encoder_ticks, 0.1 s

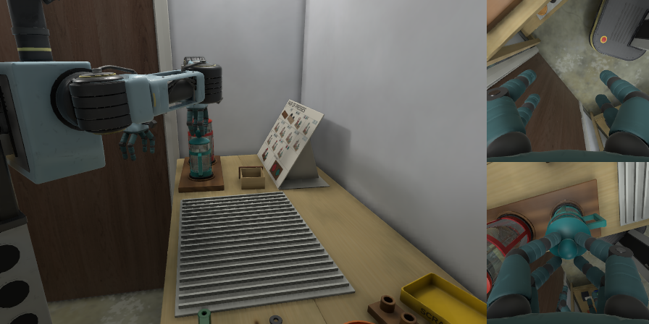R joints 93 -1 -85 57 -90 96 24, 531 37 959, 0 0 -100, -83 -56 0, 16, tips 19 -16 131, 19 16 131, -19 16 131, -19 -16 131. L joints 83 62 -88 126 -95 89 -100, 383 204 880, 0 0 -100, -97 -26 0, 80, tips 19 48 131, 19 -48 131, -19 -48 131, -19 48 131. Torso joints 640. Base. Camera -188 -791 1201, 72 62 -32, 65 -76 -1
3111,2041,1086,2700,1019,3143,2325,16,19,-16,131,19,16,131,-19,16,131,-19,-16,131,2994,2751,1049,3485,965,3060,906,80,19,48,131,19,-48,131,-19,-48,131,-19,48,131,640,0,0,2048

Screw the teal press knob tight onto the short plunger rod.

3112,2043,1085,2704,1022,3142,1929,17,19,-16,131,19,16,131,-19,16,132,-19,-17,131,2994,2751,1049,3485,965,3060,906,80,19,48,131,19,-48,131,-19,-48,131,-19,48,131,640,0,0,2048
